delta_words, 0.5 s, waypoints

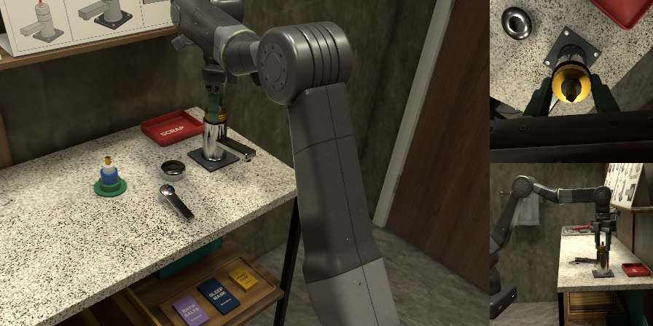R -24 525 974, 0 100 0, 15 0 99, 48. Base. Camera 1471, 4 56 83, 100 -8 0

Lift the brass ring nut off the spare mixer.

R up 3 tipaway 1 ccw 67 close 10 B500500500
